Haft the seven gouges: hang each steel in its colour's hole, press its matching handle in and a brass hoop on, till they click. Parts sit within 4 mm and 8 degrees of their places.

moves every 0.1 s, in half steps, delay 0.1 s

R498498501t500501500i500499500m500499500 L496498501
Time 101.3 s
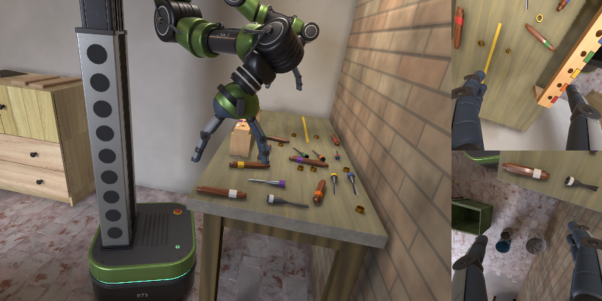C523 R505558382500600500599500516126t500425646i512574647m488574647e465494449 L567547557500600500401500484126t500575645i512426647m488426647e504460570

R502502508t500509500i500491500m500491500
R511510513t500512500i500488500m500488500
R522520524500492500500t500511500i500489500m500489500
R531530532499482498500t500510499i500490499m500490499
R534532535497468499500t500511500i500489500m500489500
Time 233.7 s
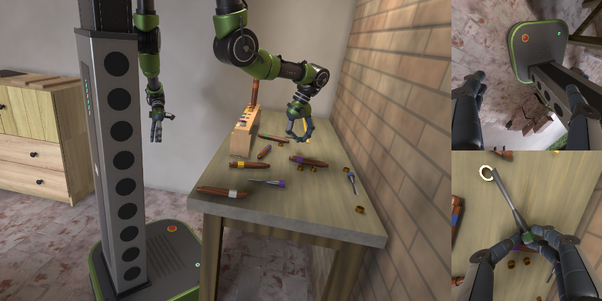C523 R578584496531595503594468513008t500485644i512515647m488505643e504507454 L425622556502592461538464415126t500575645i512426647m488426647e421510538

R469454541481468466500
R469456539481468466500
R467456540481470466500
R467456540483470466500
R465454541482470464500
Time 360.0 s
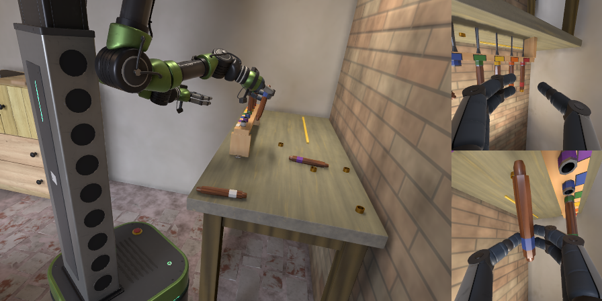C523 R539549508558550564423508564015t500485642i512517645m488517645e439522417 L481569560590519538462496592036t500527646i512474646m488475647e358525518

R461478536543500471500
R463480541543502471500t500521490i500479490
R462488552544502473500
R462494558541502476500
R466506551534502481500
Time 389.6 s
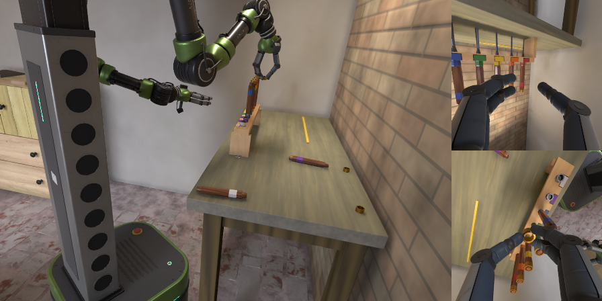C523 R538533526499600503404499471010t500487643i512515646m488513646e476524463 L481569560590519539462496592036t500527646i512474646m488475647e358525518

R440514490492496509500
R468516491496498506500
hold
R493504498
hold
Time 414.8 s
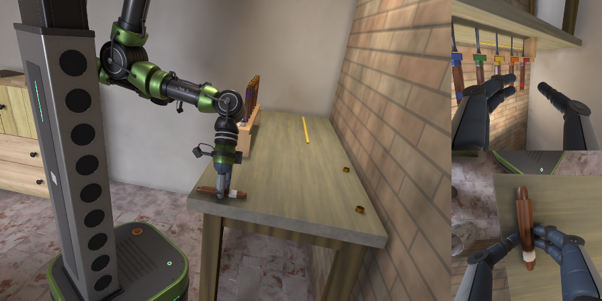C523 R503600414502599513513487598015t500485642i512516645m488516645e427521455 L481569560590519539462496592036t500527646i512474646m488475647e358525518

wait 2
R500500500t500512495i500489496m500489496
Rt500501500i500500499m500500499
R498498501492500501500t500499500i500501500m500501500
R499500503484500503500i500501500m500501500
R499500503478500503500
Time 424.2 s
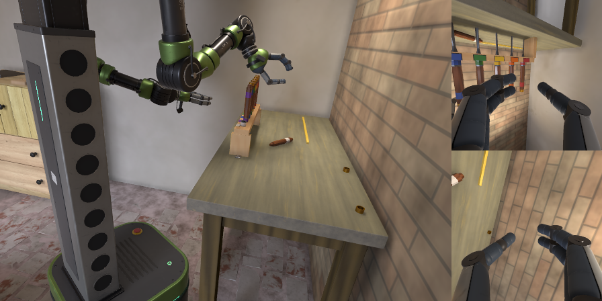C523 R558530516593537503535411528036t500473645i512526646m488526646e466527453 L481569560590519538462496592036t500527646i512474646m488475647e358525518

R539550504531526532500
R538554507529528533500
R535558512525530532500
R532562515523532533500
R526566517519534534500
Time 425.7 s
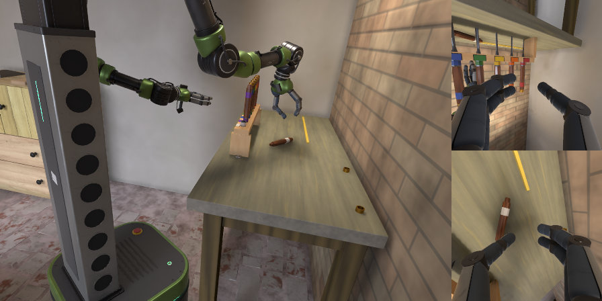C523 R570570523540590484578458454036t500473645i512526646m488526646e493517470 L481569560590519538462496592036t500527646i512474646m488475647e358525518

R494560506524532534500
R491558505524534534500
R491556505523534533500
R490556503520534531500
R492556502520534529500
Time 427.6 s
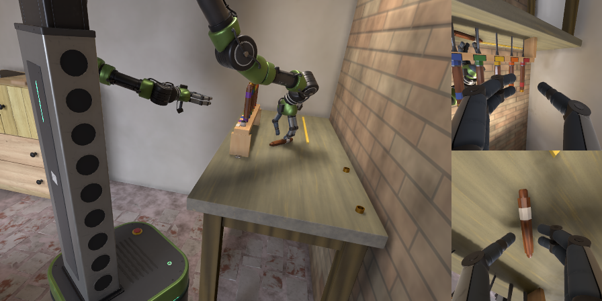C523 R567592525500600500562500421036t500473645i512526646m488526646e506511469 L481569560590519538462496592036t500527646i512474646m488475647e358525518

hold
hold
R497508499
R497518499
R499530498499500498500
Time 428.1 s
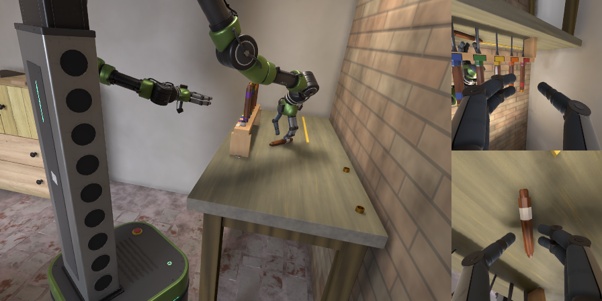C523 R567592525499600500562500421036t500473645i512526646m488526646e507510470 L481569560590519538462496592036t500527646i512474646m488475647e358525518

R499538498
R497536499
R497528499
R497516499
hold
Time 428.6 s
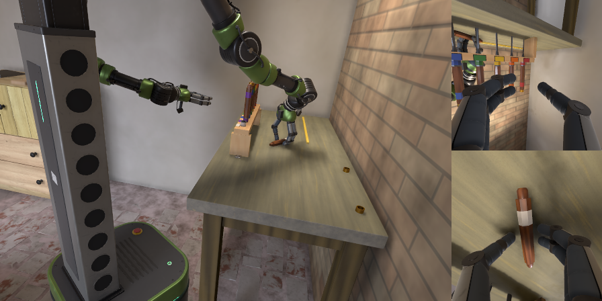C523 R567598525500600500562500421036t500473645i512526646m488526646e509508471 L481569560590519538462496592036t500527646i512474646m488475647e358525518

hold
Rt500503500i500496500m500496500
Rt500511500i500488500m500488500
hold
Rt500511500i500488500m500488500
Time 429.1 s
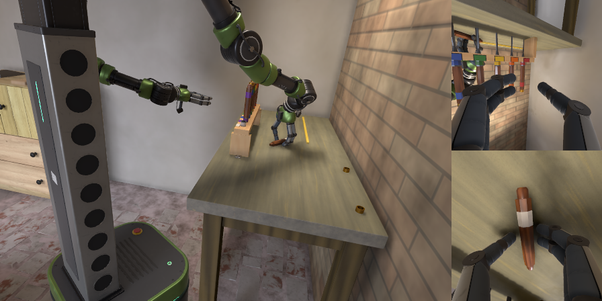C523 R567600525500600500562500421029t500476645i512522646m488522647e510507472 L481569560590519538462496592036t500527646i512474646m488475647e358525518

Rt500502499i500498499m500498499
Rt500506497i500496498m500496498
Rt500511495i500493496m500493496
Rt500512496i500492497m500492497
Ri500491497m500491497
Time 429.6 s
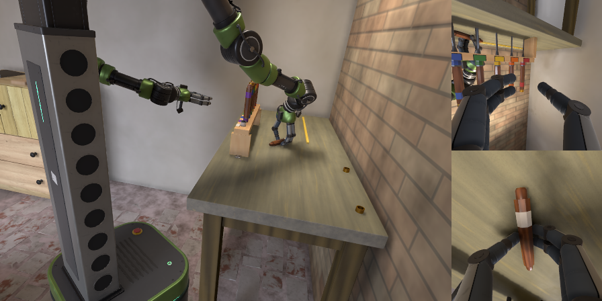C523 R567600525500600500562500421016t500482644i512516646m488516646e510507472 L481569560590519538462496592036t500527646i512474646m488475647e358525518

Rt500511496
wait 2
R497484499
R498468501
R501444502503502491500
R501428504504502480500
R497418505506504467500
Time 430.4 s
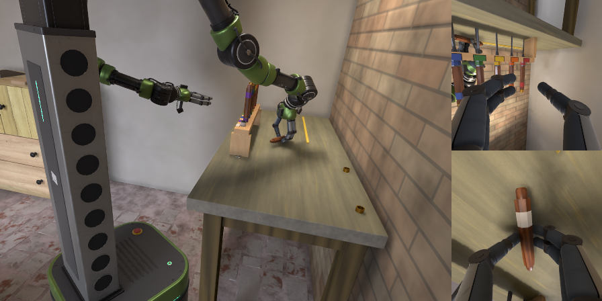C523 R567595525502600500561499421016t500483644i512516646m488516646e507509470 L481569560590519538462496592036t500527646i512474646m488475647e358525518

R492416502508504460500
R487414500511506455500
R485410499512508452500
R484402497513508450500
R486394494513510450500
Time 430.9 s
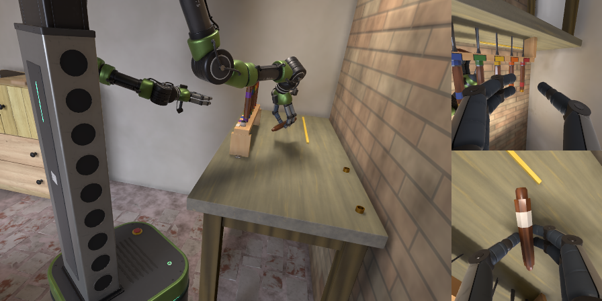C523 R567578526530595506556487418016t500483644i512516646m488516646e489521462 L481569560590519538462496592036t500527646i512474646m488475647e358525518

R488388495513510450500
R492388496514510451500
R496392499516510451500
R496398499518510452500
R490404501521510453500
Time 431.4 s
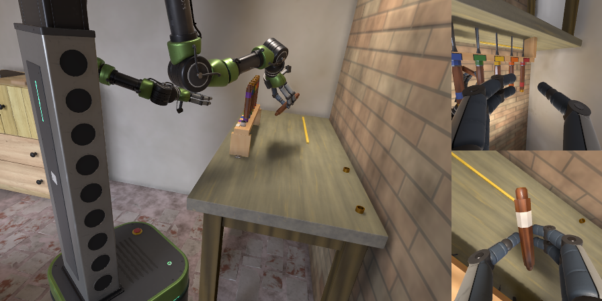C523 R566557525561579512545479413016t500483644i512516646m488516646e474526453 L481569560590519538462496592036t500527646i512474646m488475647e358525518

R484412501523510455500
R476418497525510454500
R469422495526508456500
R464422486526508456500
R457420478526510456500
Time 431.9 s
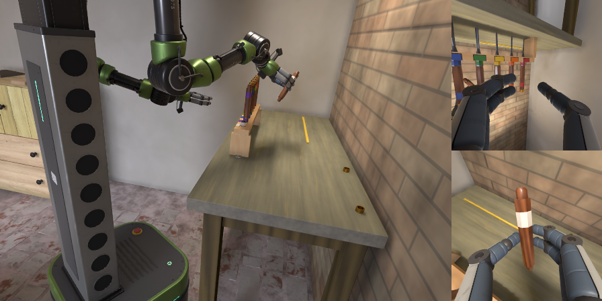C523 R563539525582554518532482407016t500483644i512516646m488516646e462528444 L481569560590519538462496592036t500527646i512474646m488475647e358525518

R452412467524514457500
R444404457521516455500
R441396452520516456500
R436396451518514457500
R435412462518508458500
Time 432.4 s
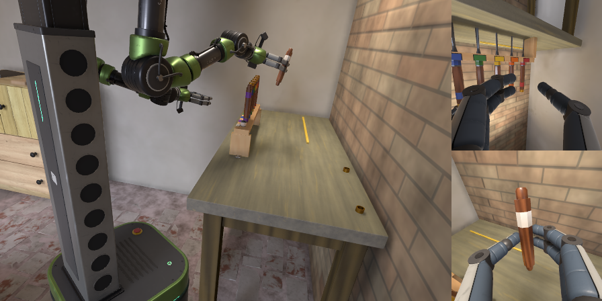C523 R553521518596525515519489402016t500483644i512516646m488516646e449527431 L481569560590519538462496592036t500527646i512474646m488475647e358525518

R434438477518498458500
R432476492520486458500
R434506496519480460500
R449522491517484469500
R464522486514490479500
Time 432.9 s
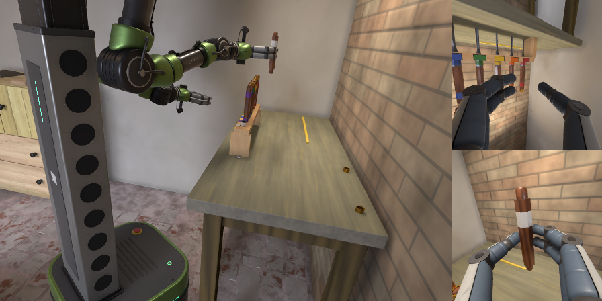C523 R541512515598496521521496402016t500483644i512516646m488516646e441523417 L481569560590519538462496592036t500527646i512474646m488475647e358525518

R472522490510492486500
R476522491507494489500
R481522487507498489500
R484520482507500489500
R485520480508500491500
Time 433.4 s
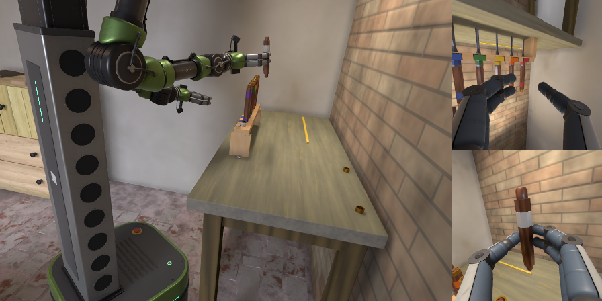C523 R535516512596485525526501403016t500483644i512516646m488516646e437520411 L481569560590519538462496592036t500527646i512474646m488475647e358525518

R480530464509504489500
R472548438514510485500
R466562408515516482500
R464566388515522482500
R463568377512524486500
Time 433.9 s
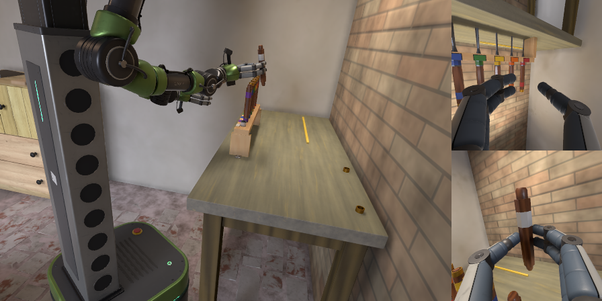C523 R531524502595475519521506402016t500483644i512516646m488516646e434517407 L481569560590519538462496592036t500527646i512474646m488475647e358525518

R461568378509526489500
R459568404503516497500
R462568447497500509500
R469562495490484520500
R479552538486474528500
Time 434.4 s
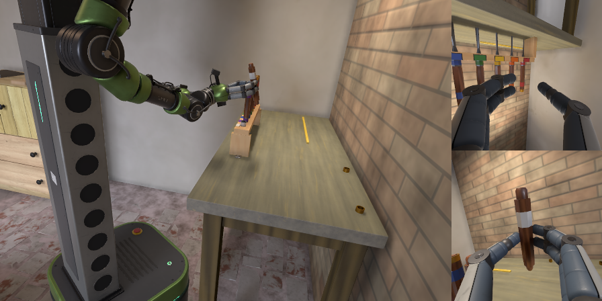C523 R523537483596472509512509401016t500483644i512516646m488516646e429512400 L481569560590519538462496592036t500527646i512474646m488475647e358525518

R483548560483472533500
R488548567482472535500
R490548556483478531500
R493544538485484524500
R494532521
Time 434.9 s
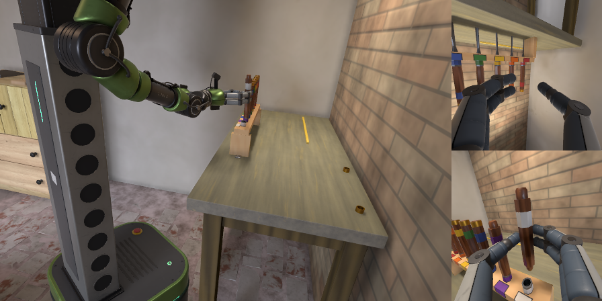C523 R520548494596494528528502404016t500483644i512516646m488516646e429511398 L481569560590519539462496592036t500527646i512474646m488475647e358525518

R497520509494496508500
R497508503
hold
hold
hold
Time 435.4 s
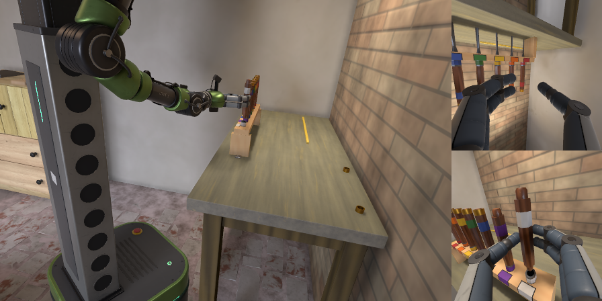C523 R520552496595500530530500405016t500483644i512516646m488516646e430512398 L481569560590519538462496592036t500527646i512474646m488475647e358525518

R498506501
R497512499
R497520499t500510497
R499522498
R500528500
R500530500
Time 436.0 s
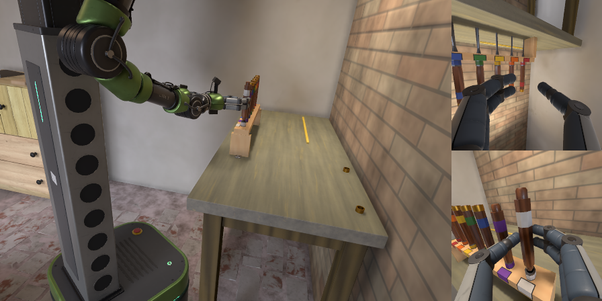C523 R519554495595500530530500405016t500483645i512516646m488516646e430512399 L481569560590519539462496592036t500527646i512474646m488475647e358525518

R500524500
hold
hold
hold
R498506501t500513495i500488495m500488495
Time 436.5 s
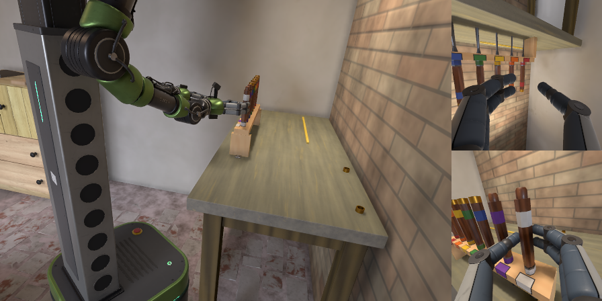C523 R520558496595500530530500405016t500483645i512516646m488516646e431513400 L481569560590519538462496592036t500527646i512474646m488475647e358525518

R498508501t500522490i500481492m500481492
R500512500t500527486i500477489m500477489
R499516498
R499520498i500477489m500476489
R499524498
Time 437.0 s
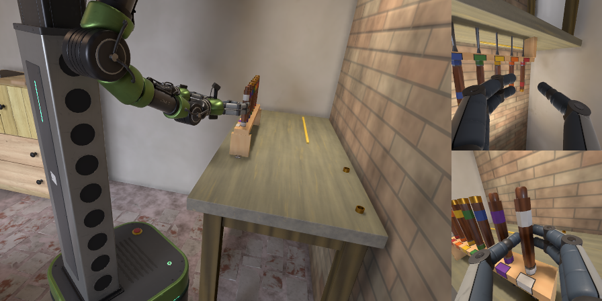C523 R520558496595499530530501405014t500484644i512515646m488515646e432514401 L481569560590519539462496592036t500527646i512474646m488475647e358525518

R499522498
Rt500527486i500477490m500477490
hold
hold
R499512498t500514494i500488496m500488496
R499506498t500499500i500499500m500499500
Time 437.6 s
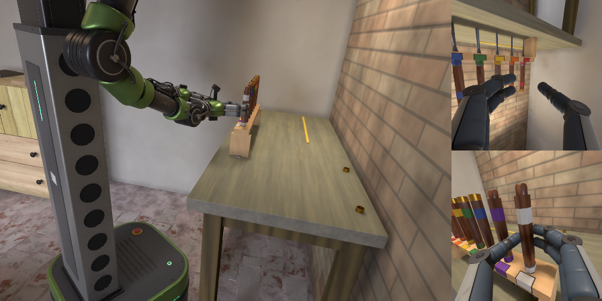C523 R520559496595498530530501405015t500484644i512516646m488516646e432514401 L481569560590518539462496592036t500527646i512474646m488475647e358525518

R499502498t500498500i500501500m500501500
R500494500t500498500i500502500m500502500
R498492501t500497500i500503500m500504500
R496492499t500493501i500508500m500508500
R486494496t500493501
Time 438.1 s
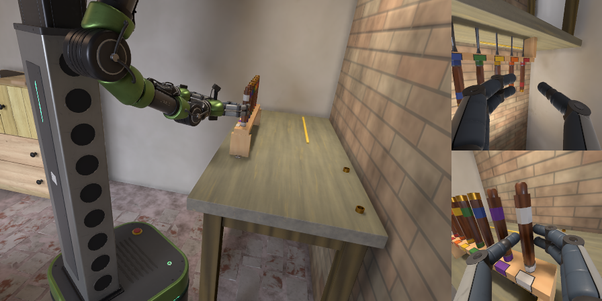C523 R520559496595500530530500405022t500480644i512519647m488519647e432514401 L481569560590519539462496592036t500527646i512474646m488475647e358526518

R477492495
R468488491501500496500i500503500
R465480490499500492500m500501500
R472464490496502480500
R481448493492504469500t500499500
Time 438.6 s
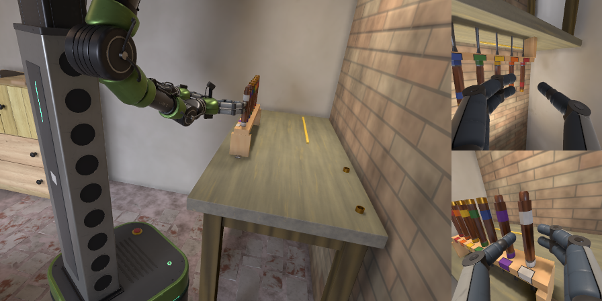C523 R515557494595498531531500405035t500474645i512526647m488525647e437512395 L481569560590519538462496592036t500527646i512474646m488475647e358525518

R491434497491506459500
R494424500491508452500
R494422502491508451500
R493420504490510449500
R495420512486510450500
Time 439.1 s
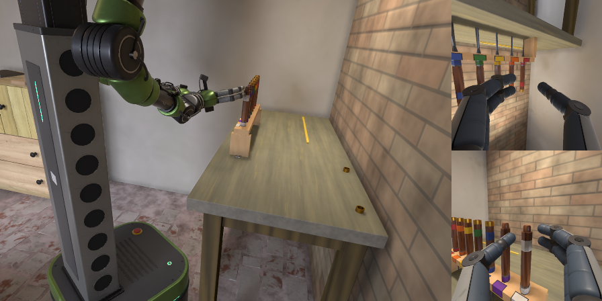C523 R513543494592472527524486404036t500473645i512526647m488525647e442511392 L481569560590519538462496592036t500527646i512474646m488475647e358525518

R500420521483510453500
R512420536478510457500
R525418551471510463500
R543422568464508472500
R555426575458508480500
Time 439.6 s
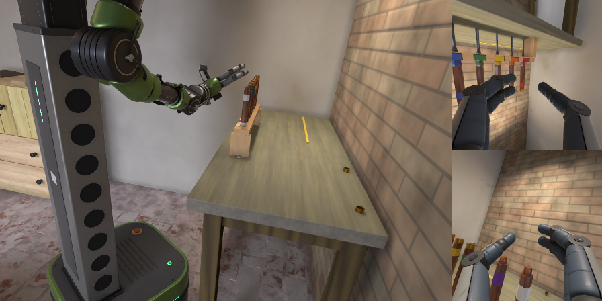C523 R514526500582450527511467406036t500473645i512526647m488526647e439513396 L481569560590519539462496592036t500527646i512474646m488475647e358525518

R561440565461506489500
R556452549465504496500
R550464537471500501500
R550468530470500505500
R560470525464502507500
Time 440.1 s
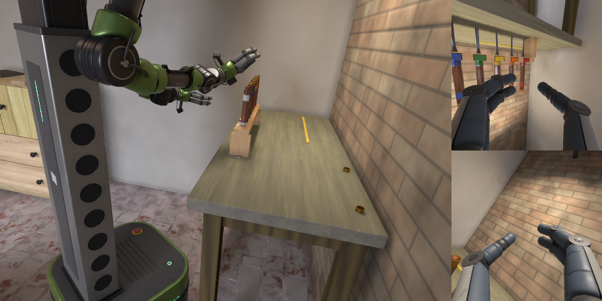C523 R525516512580452537505444417036t500473645i512526647m488526647e435517405 L481569560590519539462496592036t500527646i512474646m488475647e358525518

R571468517458504507500
R578474507452506507500
R579482498449508506500
R579494485449506504500
R577506478448506502500
